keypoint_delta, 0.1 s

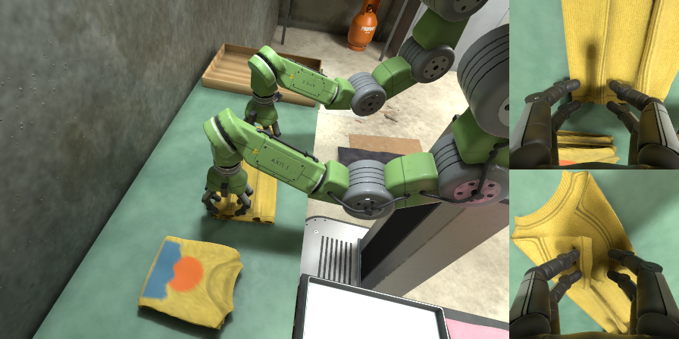R 54 615 647, 0 100 0, 79 0 -61, 40, tips 18 -28 147, 18 28 147, -18 28 147, -18 -28 147. L -29 626 410, 0 100 0, 99 0 -10, 40, tips 18 28 146, 18 -28 146, -18 -28 146, -18 28 146. Base. Camera 1455, 5 76 65, 100 -7 0

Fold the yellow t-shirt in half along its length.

R505500496496499504503499498t500500500i500500500m500500500r500500500 L501496500505499499496499500t500500500i500500500m500500499r500500500 B500500500
